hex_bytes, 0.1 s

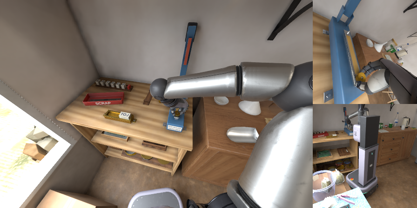R 100 385 316, 0 100 0, 94 0 35, 20, tips 13 23 104, 19 56 105, 4 55 105, -8 36 47. Base. Head -7 46. Camera 1282, 0 72 70, 100 0 0

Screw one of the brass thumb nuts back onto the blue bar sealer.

804805801803800A42F077F47B182780982280A7FF81F80F800800800800800800800800
